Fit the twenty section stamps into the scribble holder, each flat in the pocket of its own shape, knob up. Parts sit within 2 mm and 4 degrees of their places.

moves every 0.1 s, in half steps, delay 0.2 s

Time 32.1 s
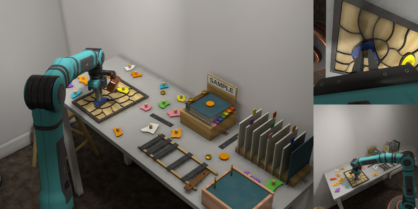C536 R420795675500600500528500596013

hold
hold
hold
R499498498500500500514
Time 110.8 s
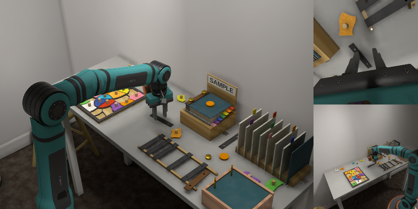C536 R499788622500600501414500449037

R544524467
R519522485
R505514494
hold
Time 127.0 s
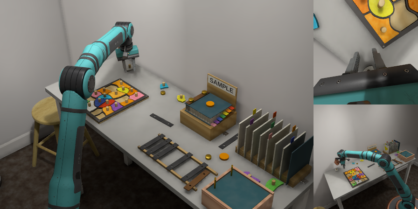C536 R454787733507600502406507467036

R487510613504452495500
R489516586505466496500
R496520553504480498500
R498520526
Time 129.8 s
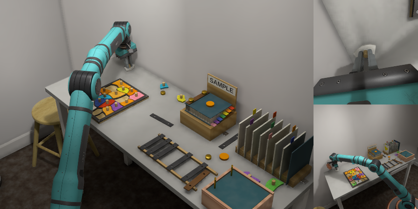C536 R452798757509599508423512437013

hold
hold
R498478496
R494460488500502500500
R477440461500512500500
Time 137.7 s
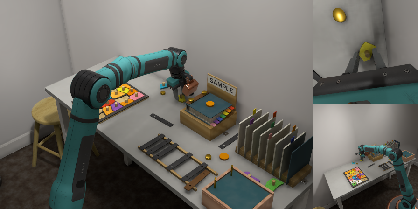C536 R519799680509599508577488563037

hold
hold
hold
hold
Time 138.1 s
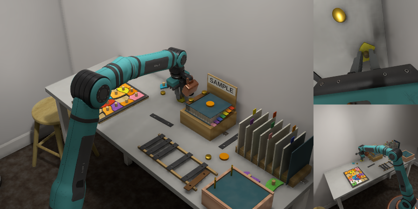C536 R519798680509599508577488563013

R501496498
R501492498
hold
hold
R498494499
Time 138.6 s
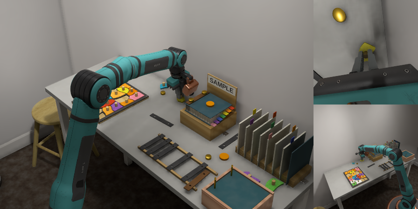C536 R519798680509599508577488563013

hold
hold
R498480499
R491462495500498500500
R462440490500488500500
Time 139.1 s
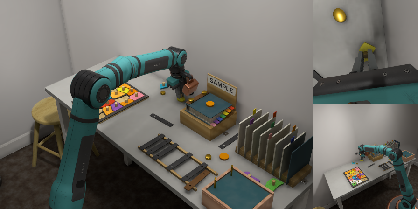C536 R519797680509599508577488563013

R427432482499472502500
R394444474499448502500
R375462471497426503500
R368482466494412503500
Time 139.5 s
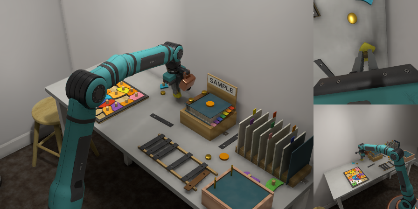C536 R510788678508599508568488572013

R365492465495406504500
R364494465495404503500
R364494465496402502500
R365494465496402501500
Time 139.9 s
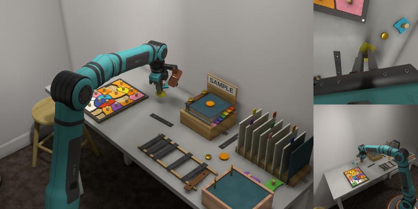C536 R486786672502600508519492598013

R365494464496402500500
R367494463494404500500
R366494463494404499500
R367496464494404498500
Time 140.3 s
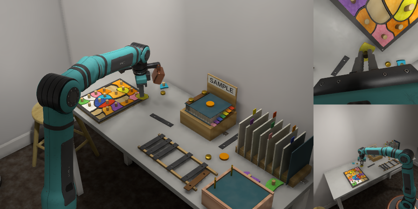C536 R464786667499600505465495594013

R367494464496402498500
R367494464497402498500
R368494465497404497500
R367500464497406497500
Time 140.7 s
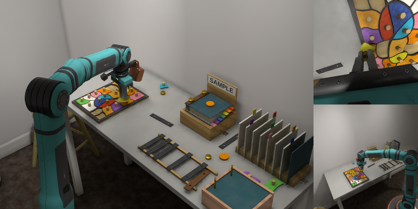C536 R445785662499600502426498567013

R371508464498414497500
R391526470499434498500
R415542477500458500500
R449546486
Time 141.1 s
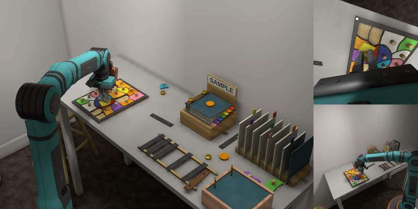C536 R425787657501600500403501525013

R474540491
R491524495
hold
R500502498500500500500
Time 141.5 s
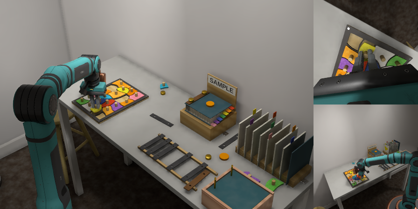C536 R418794655500600500401500516013

hold
hold
R502496498498500502500
R502496498496500503500
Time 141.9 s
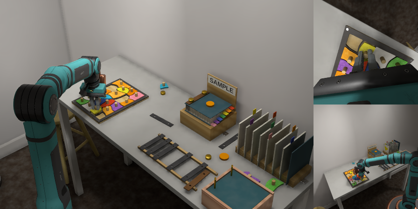C536 R418794655500600500401500516013

R502496498495500505500
R500496498495500505500
hold
hold
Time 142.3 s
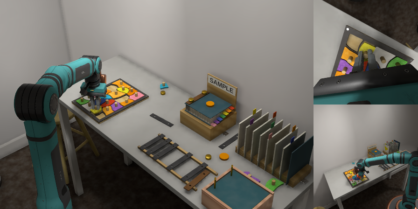C536 R418794655498600498401498516013

R500498498498500500500
hold
hold
hold
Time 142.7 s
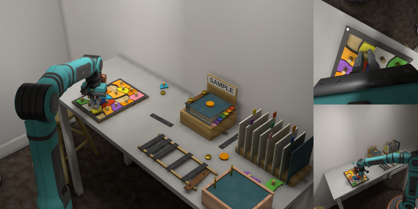C536 R418794655497600496401498516013

R499500496
R499504496
R501508496
R501510496
R501510496
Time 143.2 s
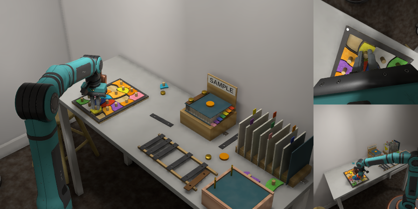C536 R418795655497600496401498516013

R500508498
hold
hold
hold
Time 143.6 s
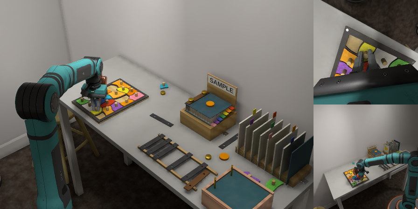C536 R418797655497600496401498516013

R500498498500500500514
hold
hold
hold
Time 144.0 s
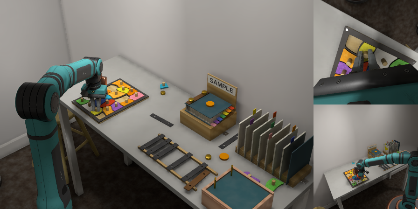C536 R418797655497600496401498516027

R500496498
R502482498
R509468503
R533450519502496498500
R563444538501490496500
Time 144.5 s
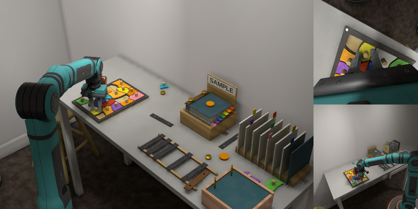C536 R419794656497600496401498516027

R597454562501478492500
R620470576500466488509
R634486586502458486500
R640494589503454484500
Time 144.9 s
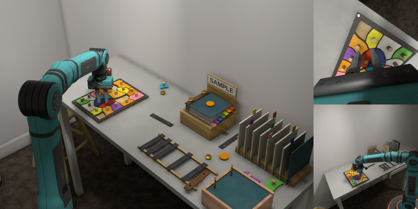C536 R431788664501600496400501506031

R640496590504452482500
R641496591505452482500
R641496591506452483500
R641496591509452484500
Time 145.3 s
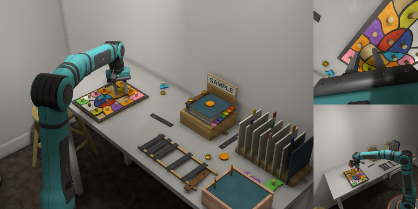C536 R456787680511599500403511477036

R641498592510452484500
R640498592510452482500
R634498590511454485500
R627498585512458486500
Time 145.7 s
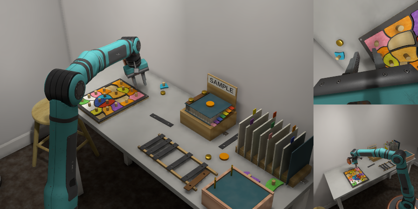C536 R476787694517598508412519456036

R608502574510468490500
R589508558507478493500
R556514538
R531518519502494497500
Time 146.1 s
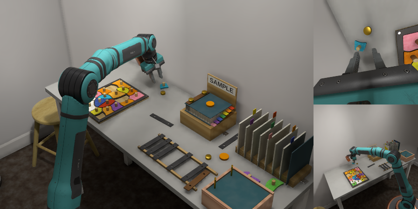C536 R494788706521597516424526441036

R511514506
hold
hold
hold
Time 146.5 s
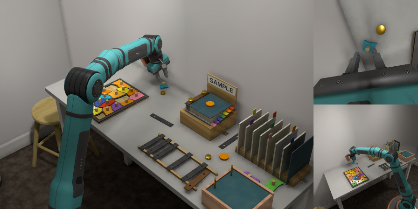C536 R498791709522596517425528439036

hold
R500510497
R498524496
R498534496
R500532497
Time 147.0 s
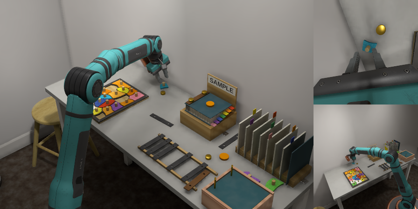C536 R498793709522596517425528439036

R500522497
R500514497
hold
hold
